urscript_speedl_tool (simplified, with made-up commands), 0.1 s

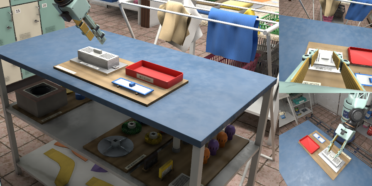R -196 496 1527, 39 80 46, 76 0 -65, 66. Camera 645, 0 45 89, 100 0 0

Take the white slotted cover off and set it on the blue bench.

speedl(in_tool([-0.065, 0.000, 0.090, 0.00, 0.00, 0.00]), a=5)
rq_move(159)
